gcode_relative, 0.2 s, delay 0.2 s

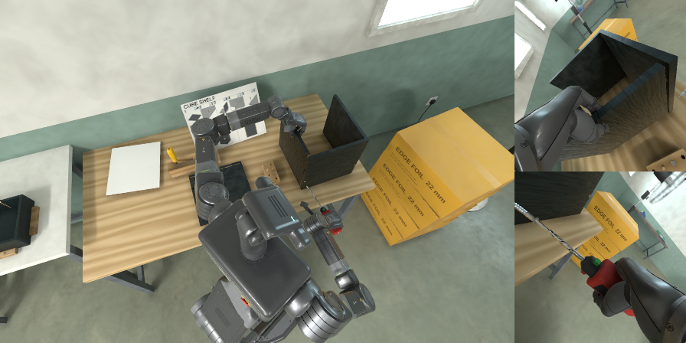R 413 -45 810, 8 -7 -99, 97 -22 10, 0, tips 17 38 120, 20 49 120, 5 43 119, -12 46 119, -28 62 109. L 550 320 1025, 0 0 -100, -88 48 0, 8, tips 14 -30 124, 21 -54 125, 6 -53 125, -13 -52 121, -29 -51 109. Base. Camera -120 -148 2033, 34 38 -86, 73 -68 -2

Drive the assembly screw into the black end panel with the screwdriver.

T1 G91 G1 X-1.5 Y8.9 Z-2.2 A0.8 B1.3 C-1.3 S0.0
T2 G91 G1 X0.0 Y0.0 Z0.0 A0.0 B0.0 C0.0 S0.0
